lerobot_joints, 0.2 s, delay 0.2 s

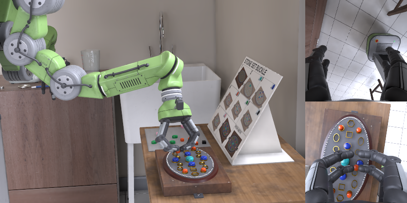R joints 39 -24 63 66 119 116 -66, 340 -530 73, -11 -40 -91, -96 26 0, 6, tips 18 -11 131, 18 11 131, -18 12 131, -18 -12 131. L joints 49 -36 63 87 62 -150 102, 277 426 87, 0 0 -100, 0 -100 0, 126, tips 18 74 147, 18 -74 147, -18 -74 147, -18 74 147. Torso joints 774. Base. Camera -367 -1688 541, 46 86 -23, 87 -48 -4
{"right_j1.pos": 39.0, "right_j2.pos": -24.1, "right_j3.pos": 62.7, "right_j4.pos": 66.5, "right_j5.pos": 119.1, "right_j6.pos": 115.6, "right_j7.pos": -65.9, "right_grip.pos": 5, "right_thumb_x.pos": 18.4, "right_thumb_y.pos": -11.1, "right_thumb_z.pos": 130.8, "right_index_x.pos": 18.4, "right_index_y.pos": 11.4, "right_index_z.pos": 130.7, "right_middle_x.pos": -18.4, "right_middle_y.pos": 12.0, "right_middle_z.pos": 130.6, "right_ring_x.pos": -18.4, "right_ring_y.pos": -12.1, "right_ring_z.pos": 131.0, "left_j1.pos": 49.4, "left_j2.pos": -36.3, "left_j3.pos": 62.5, "left_j4.pos": 87.2, "left_j5.pos": 61.7, "left_j6.pos": -149.9, "left_j7.pos": 102.3, "left_grip.pos": 100, "left_thumb_x.pos": 18.4, "left_thumb_y.pos": 74.0, "left_thumb_z.pos": 146.6, "left_index_x.pos": 18.4, "left_index_y.pos": -74.1, "left_index_z.pos": 146.5, "left_middle_x.pos": -18.4, "left_middle_y.pos": -74.1, "left_middle_z.pos": 146.5, "left_ring_x.pos": -18.4, "left_ring_y.pos": 74.1, "left_ring_z.pos": 146.5, "t1.pos": 774.0, "forward.pos": 0.0, "left.pos": 0.0, "turn_left.pos": 0.0}

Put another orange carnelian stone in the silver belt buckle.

{"right_j1.pos": 43.5, "right_j2.pos": -20.2, "right_j3.pos": 59.7, "right_j4.pos": 63.9, "right_j5.pos": 120.9, "right_j6.pos": 111.9, "right_j7.pos": -65.5, "right_grip.pos": 5, "right_thumb_x.pos": 18.4, "right_thumb_y.pos": -10.8, "right_thumb_z.pos": 130.9, "right_index_x.pos": 18.4, "right_index_y.pos": 11.6, "right_index_z.pos": 130.9, "right_middle_x.pos": -18.4, "right_middle_y.pos": 5.0, "right_middle_z.pos": 127.6, "right_ring_x.pos": -18.4, "right_ring_y.pos": -5.1, "right_ring_z.pos": 128.1, "left_j1.pos": 49.3, "left_j2.pos": -36.2, "left_j3.pos": 62.5, "left_j4.pos": 87.2, "left_j5.pos": 61.6, "left_j6.pos": -149.9, "left_j7.pos": 102.3, "left_grip.pos": 100, "left_thumb_x.pos": 18.4, "left_thumb_y.pos": 74.0, "left_thumb_z.pos": 146.6, "left_index_x.pos": 18.4, "left_index_y.pos": -74.1, "left_index_z.pos": 146.5, "left_middle_x.pos": -18.4, "left_middle_y.pos": -74.1, "left_middle_z.pos": 146.5, "left_ring_x.pos": -18.4, "left_ring_y.pos": 74.1, "left_ring_z.pos": 146.5, "t1.pos": 774.0, "forward.pos": 0.0, "left.pos": 0.0, "turn_left.pos": 0.0}
